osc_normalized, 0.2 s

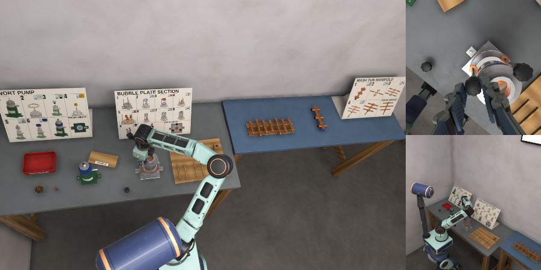R 463 84 187, 0 0 -100, 84 -55 0, 25. Base. Camera -142 161 1598, 44 -25 -86, -20 -96 18

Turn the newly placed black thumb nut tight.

[-0.003, 0.001, 0.000, -0.001, 0.001, -0.657, 0.77, 0.000, 0.000, 0.000]
